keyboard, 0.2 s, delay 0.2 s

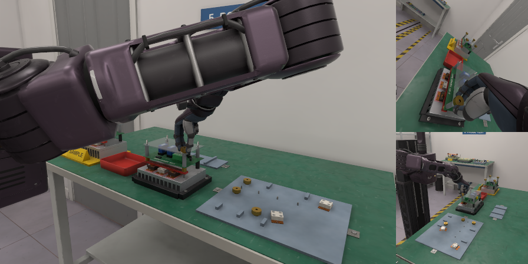R -29 199 633, 1 100 0, -56 1 83, 14, tips 12 26 104, 20 53 106, 5 52 105, -8 35 47, -18 35 43. Base. Camera 324, 1 24 97, 100 -2 0

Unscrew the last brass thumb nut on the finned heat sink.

> w1 q23 x14 thumb 0 -1 0
